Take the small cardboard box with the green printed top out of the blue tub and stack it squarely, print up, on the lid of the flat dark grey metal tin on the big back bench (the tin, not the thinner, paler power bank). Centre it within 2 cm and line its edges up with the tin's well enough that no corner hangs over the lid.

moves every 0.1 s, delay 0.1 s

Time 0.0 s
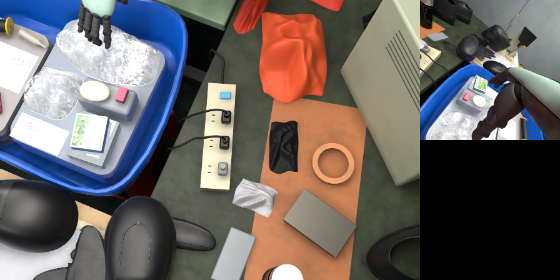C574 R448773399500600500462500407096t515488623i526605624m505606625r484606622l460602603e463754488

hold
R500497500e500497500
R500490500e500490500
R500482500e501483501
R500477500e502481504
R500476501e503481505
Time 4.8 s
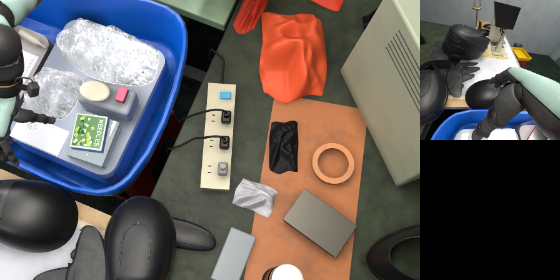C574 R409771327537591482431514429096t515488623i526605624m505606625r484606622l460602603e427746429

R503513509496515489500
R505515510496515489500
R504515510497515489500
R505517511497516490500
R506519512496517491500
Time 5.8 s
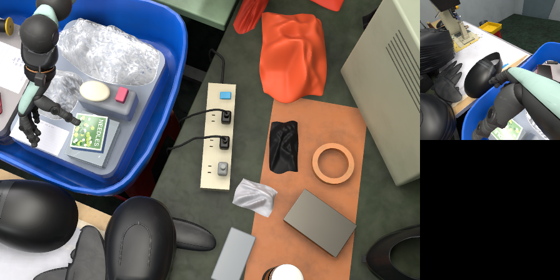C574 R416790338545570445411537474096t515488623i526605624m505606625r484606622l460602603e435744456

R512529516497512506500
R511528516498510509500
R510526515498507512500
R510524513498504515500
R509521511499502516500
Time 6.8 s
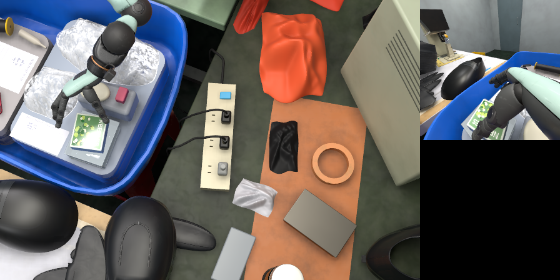C574 R424814352502573431400496493096t515488623i526605624m505606625r484606622l460602603e424746446

hold
R501500499
hold
hold
R501506497502503502500
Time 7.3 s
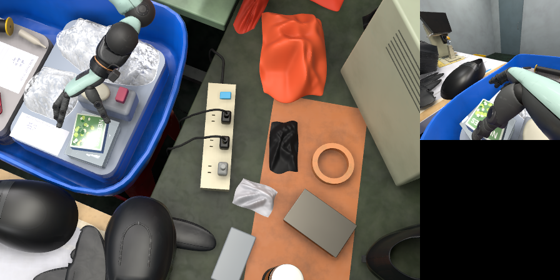C574 R424815352501573431401493492096t515488623i526605624m505606625r484606622l460602603e424746445

R502512494504506503500
R504514491506508503500
R502515493507509503500
R503515493506509503500
R502517494505508503500
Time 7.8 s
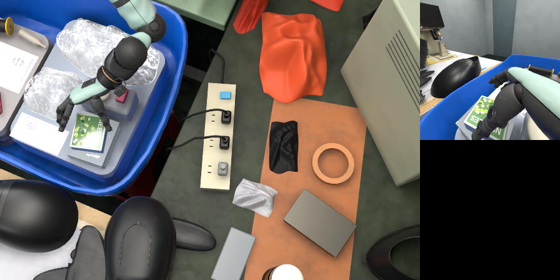C574 R425821349490578438401489502096t515488623i526605624m505606625r484606622l460602603e435746434

R501519496504505502500
R500519498
R499517500
R500513500
hold
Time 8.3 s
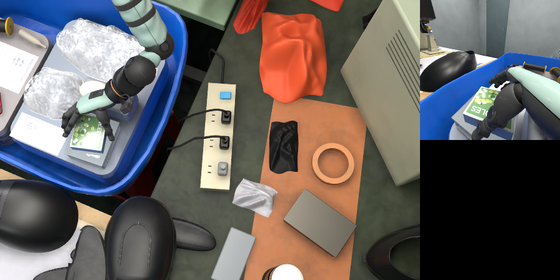C574 R425831348483580443401486509096t515488623i526605624m505606625r484606622l460602603e447743421

R501502500
hold
Rt500502501i500499501m500498500r500498500l500499501
Rt500505501i500495501m500495500r500495500l501496502
Rt500508501i499492501m500492500r501492500l501494503
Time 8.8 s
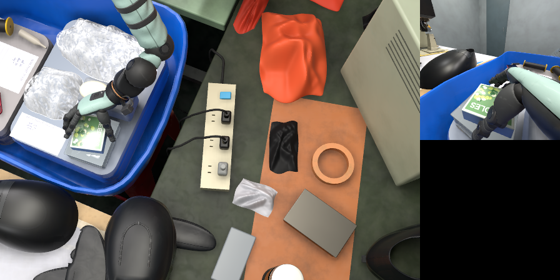C574 R425833347483580443401486509096t515488623i526605624m505606625r484606622l460602603e448743420

Rt500510501i499491500m500490500r501490500l502493504
Rt500510500i500497499m500489500r501489500
Rt500503501i501506499m500501500r500498500l500502499
Rt499510502i501504500m500502500l500499500
Rt499516502i500498501m500501500
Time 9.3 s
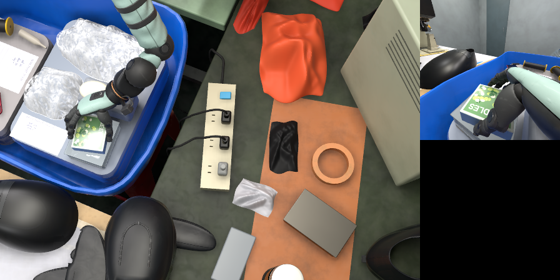C574 R425833347483581443401486509084t516496624i525597626m505594625r485593622l462595607e448743420

Rt500518501i500493502l500498501
Rt499518500i500493501m500496500l500497501
Ri500493501m500496500r500498500
Rt499515500m500495500l500499500
Ri499492502l500498501
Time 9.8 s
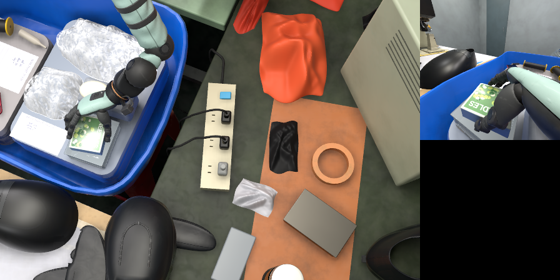C574 R425833347483580443401486509081t516502625i525599626m505596625r485596622l462595607e448743420

R500499500
R500491500
R501483500500498500500l500499500
R503479500500493500500
R507478499500488500500
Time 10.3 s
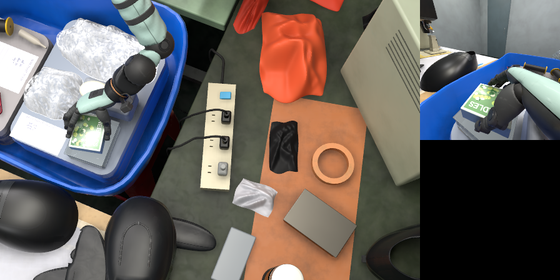C574 R426828347485581443401486507081t516501625i525598627m505596625r485594622l462596606e445744424

R512477498499484500500t501515500l500497501
R516477497499482500500
R518477497499481500500
R519478496499481500500
R520480496499481500500t502515501l500499501
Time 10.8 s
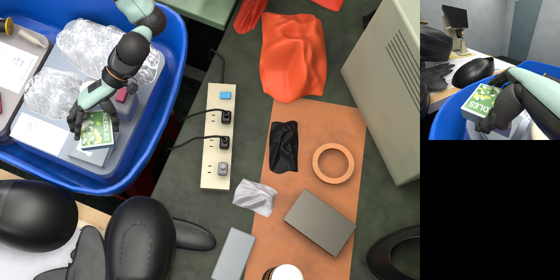C574 R434815346503580441404486475081t516502625i525598626m505596625r485594622l462594607e431746439

R521482496500481500500
R522485496500481500500
R523487495499481499500l499500500
R525489495499481499500t500515500l499499500
R527491495500481500500
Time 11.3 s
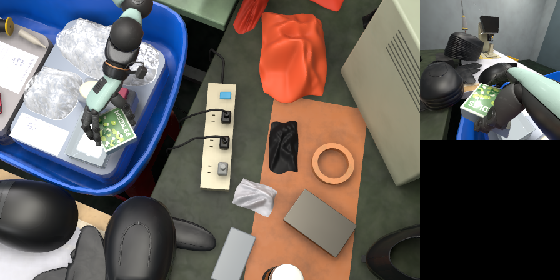C574 R448806343524580446419486443081t517501625i525599626m505596625r485594622l462596606e421745449

R529493494500480499500l499500500
R530495494500481499500l500498501
R534497494500484500500
R541498492499488499500t500515501l499500500
R546498491499493499500
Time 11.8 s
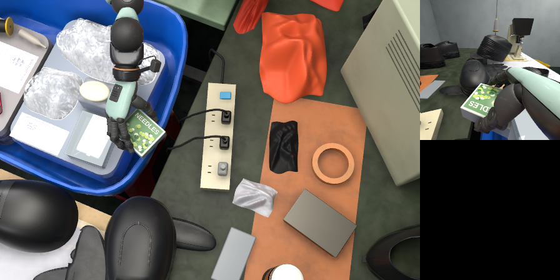C574 R466803340541580457442486420081t517502625i525599626m505596625r485594622l462595607e420744452

R547499492
R543498493l500498501
R534499495501500500500
R519500497
hold
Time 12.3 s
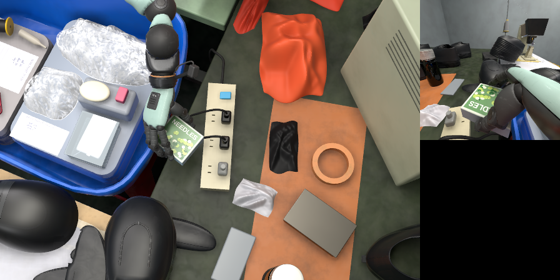C574 R488803337543580458445486418081t516502625i525599626m505596625r485594622l462596606e429746440

hold
hold
B500501500
B503509500
B508522500
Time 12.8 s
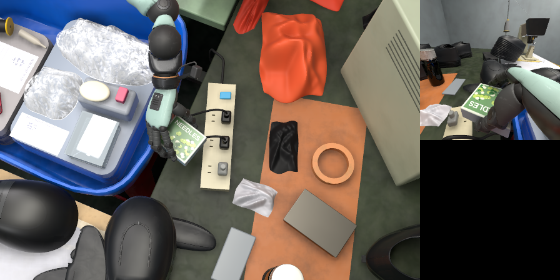C574 R488803337543580458445486417081t516502625i525599626m505596625r485594622l462596606e431746439

B513537500
B516546500
B517549500
B516546500
B513536500
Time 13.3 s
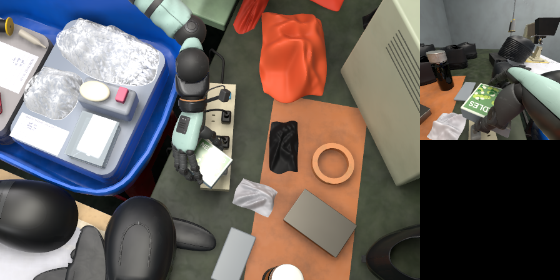C574 R506803321543580458445486418081t516502625i525599626m505596625r485594622l462596606e446746425

B508521500
B503509500
B500510500
B499523500
B500539499
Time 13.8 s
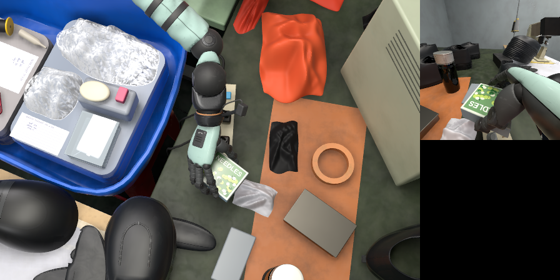C574 R514803315543580458445486417081t516502625i525599626m505596625r485594622l462596606e456746417

B500550499
B500557499
B500559500
B501557500
B501551499
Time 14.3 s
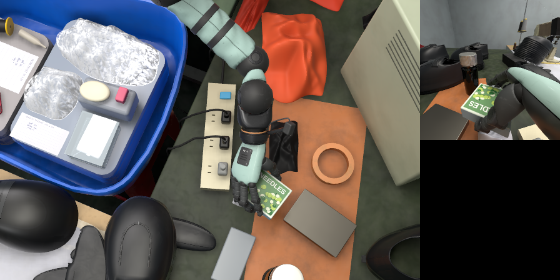C574 R541803303543580458445486418081t516502625i525599626m505596625r485594622l462596606e481746407

B500541499
R499500501 B500528500
B500513500
hold
hold
